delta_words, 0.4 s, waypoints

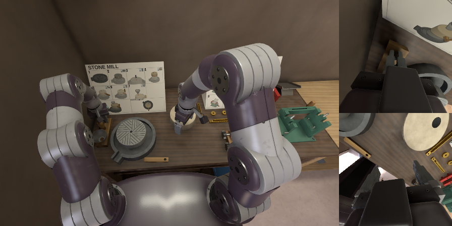R 68 619 371, 0 100 0, 57 0 82, 94. L -372 755 472, 0 100 0, 95 0 32, 11. Base. Camera 796, 0 82 57, 100 0 0

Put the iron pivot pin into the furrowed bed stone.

R right 1 up 1 ccw 1 L up 41 tipaway 0 close 11 B500500500
